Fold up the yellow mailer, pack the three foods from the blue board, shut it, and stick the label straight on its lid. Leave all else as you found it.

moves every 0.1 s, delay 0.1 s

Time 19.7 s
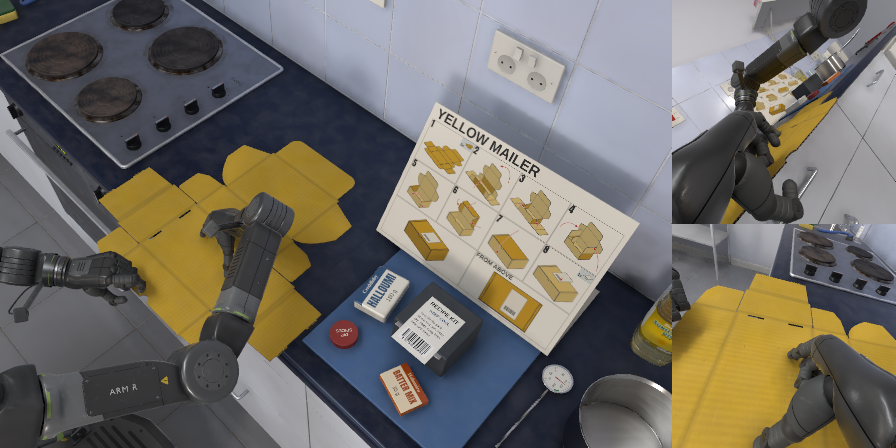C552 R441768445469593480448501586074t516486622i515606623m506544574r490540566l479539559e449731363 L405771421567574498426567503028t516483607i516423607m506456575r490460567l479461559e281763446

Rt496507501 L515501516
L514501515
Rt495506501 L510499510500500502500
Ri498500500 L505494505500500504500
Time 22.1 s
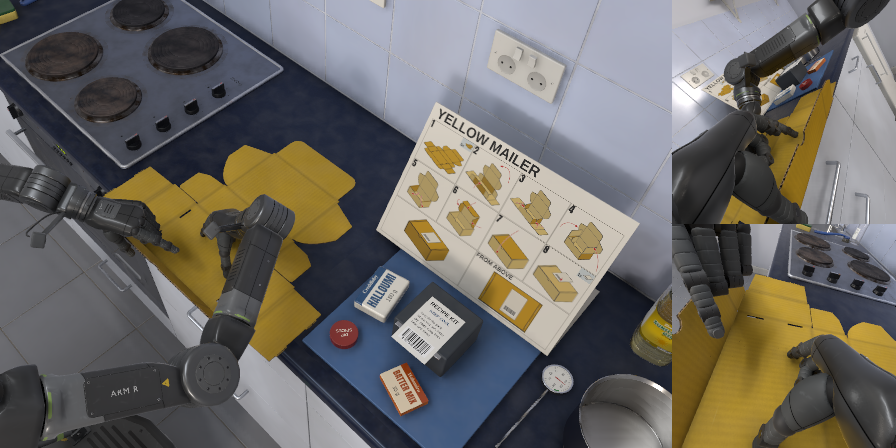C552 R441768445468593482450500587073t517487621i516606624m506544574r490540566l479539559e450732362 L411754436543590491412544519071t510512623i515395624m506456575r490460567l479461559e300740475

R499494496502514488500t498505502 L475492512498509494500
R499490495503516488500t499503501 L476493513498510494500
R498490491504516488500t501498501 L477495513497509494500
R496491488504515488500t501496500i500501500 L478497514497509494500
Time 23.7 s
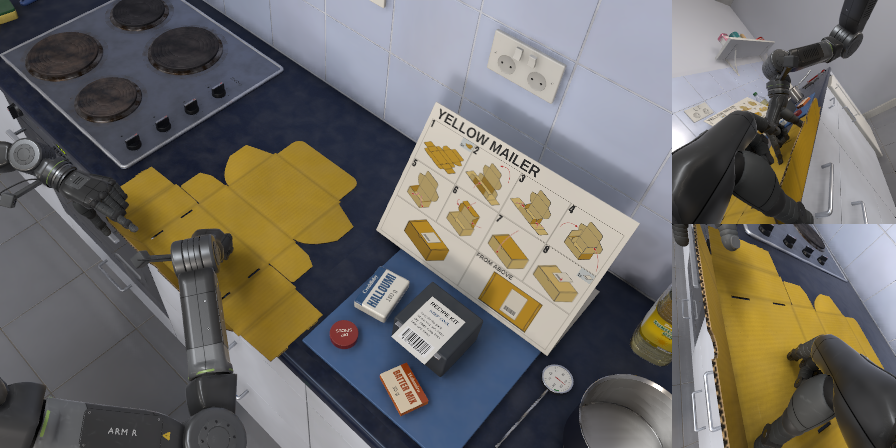C552 R439768435500600500495500600073t515486622i515604624m506544574r490540566l479539559e455735336 L394754450554579470431562538072t515512623i515394623m506456575r490460567l479461559e276731476

Ri501503499
Rt500503501i501503499
hold
Ri501503499 L500500499
Rt501503501
Ri501503499
hold
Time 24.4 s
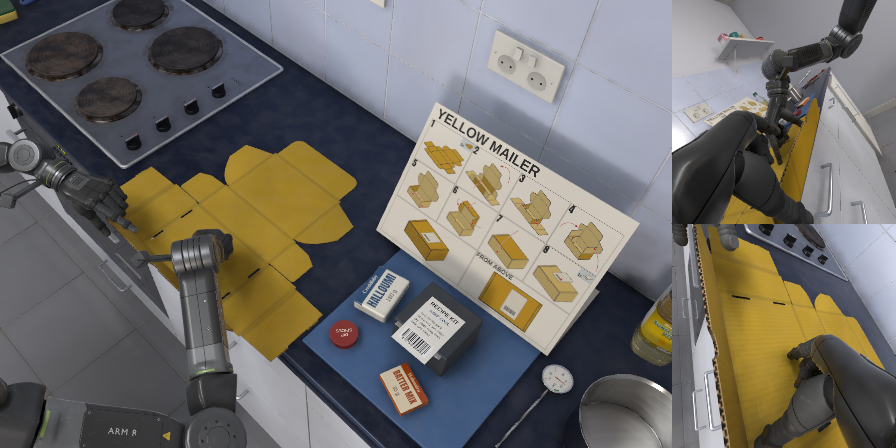C552 R439768435500600500495500600073t515487623i515605624m506544574r490540566l479539559e455735336 L394754450554579470431562538072t515512623i515394623m506456575r490460567l479461559e276731476

hold
Rt501504501
hold
L501500501
L505504505
L510508510500501500500
L516503516500503500500
L520493519500506500500e527502506
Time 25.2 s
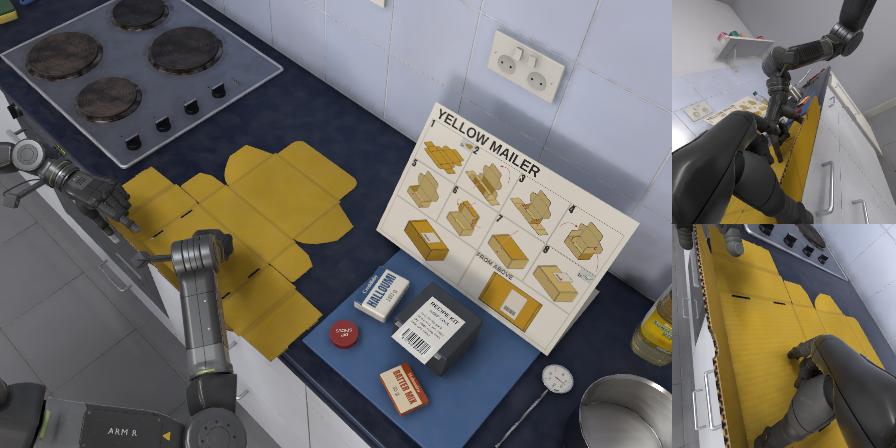C552 R439768435500600500495500600073t515487623i515606624m506544574r490540566l479539559e455735336 L396755451554579470431562539072t515512623i515394623m506456575r490460567l479461559e278733475

L527485517500508500500e537498509
Rt501505501 L533483511500510500500
L538485499500510500500
L539488489500510500500
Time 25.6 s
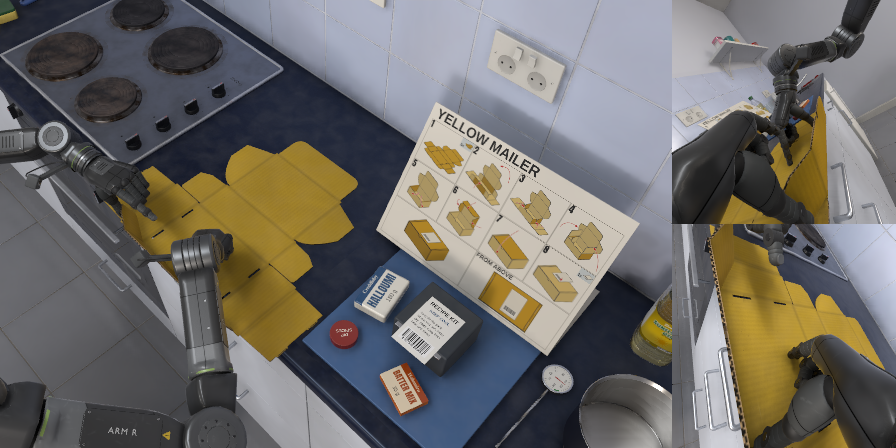C552 R439768435500600499495501600073t515487622i515606623m506544574r490540566l479539559e455735336 L405752457551579465435562545073t515513623i515394623m506456575r490460567l479461559e291733478

L534494477501510500500
Rt500505501 L529498470501510500500t499497501
Ri501500500 L519503467500509500500e528502496
L511506467500509500500t499496501
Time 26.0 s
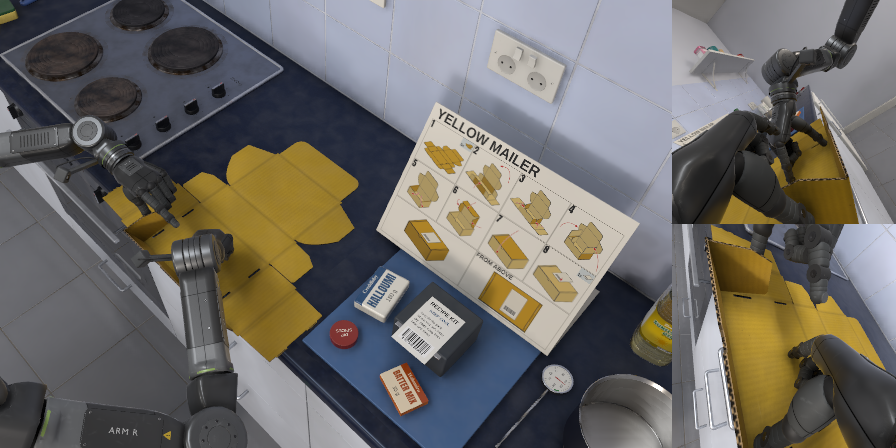C552 R439768435500600499495501600072t516488623i515607623m506544574r490540566l479539559e455734336 L418749450545579458442561554074t515514622i515394623m506456575r490460567l479461559e309734477

Rt499504500i501499500 L502508470500507500500
L497508473500506500500
L496506483t501498500
L498502494t501492503i500508502
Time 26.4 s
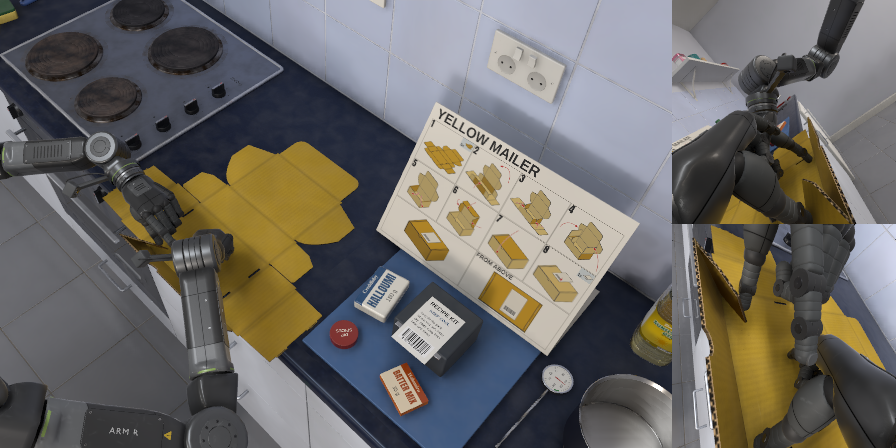C552 R439768435500600499495501600072t516488622i515606624m506544574r490540566l479539559e455735336 L421751439541579454447561559071t514512623i515394623m506456575r490460567l479461559e314736476

Rt499505501 L500495513500498499500t501487502i500514502
L499489529500497499500t501486500i500517497
L491486539500495500500t501489497i500512494
Rt498505501 L482485540500495500500t500492492i500511486e479488510
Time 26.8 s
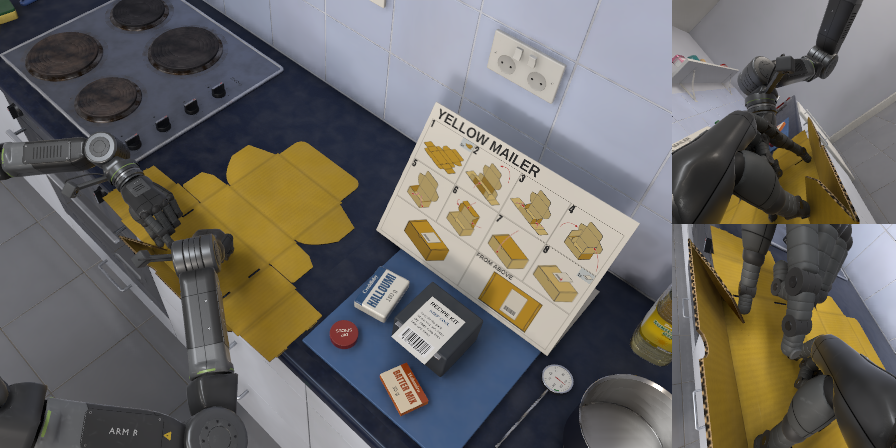C552 R439768435500600499495501600072t516487622i515605624m506544574r490540566l479539559e455735336 L420751441541579455448561559052t514500625i515409625m506456575r490460567l479461559e314736476

L475487538500496500500t501490485i501510486e475488510
L475487535500498500500t501490485i500504492
L488493535501498502500t500495491i501503495
L503497538502497503500t499499499i500499500
